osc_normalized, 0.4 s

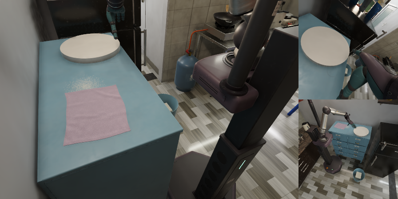R 423 418 1271, -1 0 -100, 98 -20 0, 96, tips 13 -29 115, 26 139 102, 4 148 107, -17 140 102, -37 120 89. Camera -372 610 1575, 68 -32 -66, -41 -91 2

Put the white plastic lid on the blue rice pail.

[0.344, 0.231, -0.324, -0.008, -0.004, -0.147, -1.00, 0.000, 0.000, 0.000, 0.000, 0.000, 0.000, 0.000, 0.000, 0.000, 0.000, 0.000, 0.000, 0.000, 0.006, -0.007]
